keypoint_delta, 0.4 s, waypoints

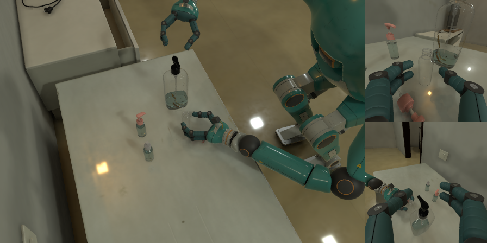R -19 733 836, -24 37 -90, -97 -16 19, 53, tips 0 -36 146, 12 34 147, -12 34 147. L 28 986 710, -80 19 57, 57 -1 82, 49, tips 0 33 145, 12 -33 147, -12 -33 147. Camera 1455, 0 81 58, 100 0 0

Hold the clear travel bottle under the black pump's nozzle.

R500500500485497503515502497t500509500i500491500m500491500 L492502506493501490506500509t500494500i500506500m500506500
